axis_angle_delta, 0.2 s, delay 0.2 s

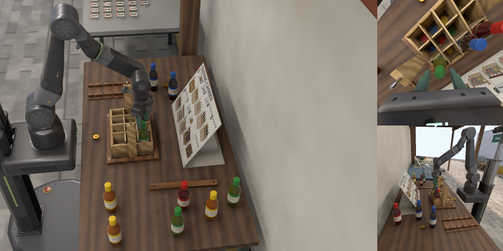R 482 -33 180, 0 0 -100, 56 83 0, 50. Base. Camera 438 -1366 1500, 13 69 -71, 99 -14 4

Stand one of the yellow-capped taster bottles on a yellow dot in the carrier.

position: -0.2 -2.3 5.9
base: 0.0 0.0 0.0
